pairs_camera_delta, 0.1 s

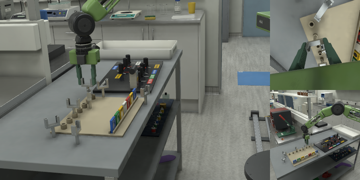R -191 -24 1546, 6 95 32, 97 3 -25, 47. Base. Camera 546, -6 -95 -32

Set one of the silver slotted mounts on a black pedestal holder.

position x=+7 y=-38 z=+20 rotation rx=+0.2 ry=+3.3 rz=+1.1 grip=-8 | base forward=+0 left=+0 turn_left=+0.0
